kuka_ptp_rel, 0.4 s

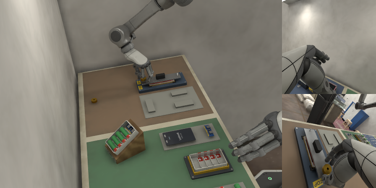R joints 12 74 -54 39 -46 85 25, 327 -682 52, 1 0 -100, -19 98 -1, 35, tips 14 25 134, 26 76 135, 7 76 135, -11 43 71. L joints 18 25 -38 126 -15 -59 90, 611 68 340, 53 -61 -59, -85 -35 -40, 104, tips 9 10 133, 25 -112 135, 7 -113 135, -11 -113 131. Torso joints 915. Base. Camera 1149 425 944, -48 -66 -58, -76 64 -10

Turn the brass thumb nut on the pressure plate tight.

R: PTP_REL {A1 10.72, A2 1.81, A3 -10.58, A4 8.60, A5 -24.08, A6 1.88, A7 -29.10}
R: GRIP(33.5)
R: SET_thumb({thumb_x 0.0, thumb_y 1.3, thumb_z -0.2})
R: SET_index({index_x -0.1, index_y -2.3, index_z -0.1})
R: SET_middle({middle_x 0.0, middle_y -1.5, middle_z 0.0})
L: PTP_REL {A1 -0.03, A2 -0.02, A3 -0.05, A4 0.12, A5 -0.08, A6 -0.09, A7 -0.02}
